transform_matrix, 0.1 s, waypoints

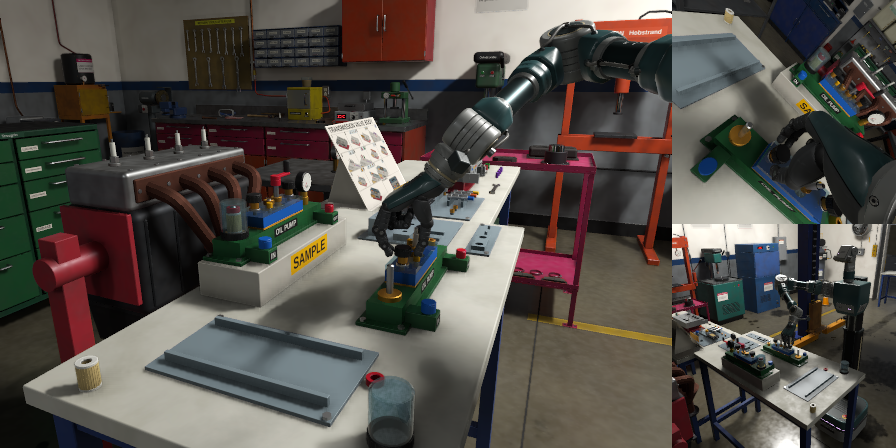R 503 -136 105, -1 0 -100, 98 20 -1, 35, tips 15 22 125, 24 71 126, 6 72 125, -10 40 66, -21 39 60. Base. Camera 268 651 392, 41 -87 -28, -91 -42 -1
matrix: -0.203 0.979 -0.011 0.503 0.979 0.203 -0.005 -0.136 -0.002 -0.012 -1.000 0.105; gripper: 0.035; thumb: 0.015 0.022 0.125; index: 0.024 0.071 0.126; middle: 0.006 0.072 0.125; ring: -0.010 0.040 0.066; little: -0.021 0.039 0.060
base: 0.000 0.000 0.000

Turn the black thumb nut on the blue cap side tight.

matrix: -0.606 0.796 -0.008 0.503 0.796 0.606 -0.002 -0.135 0.003 -0.007 -1.000 0.105; thumb: 0.014 0.021 0.125; index: 0.024 0.072 0.126; middle: 0.006 0.071 0.125
base: 0.000 0.000 0.001
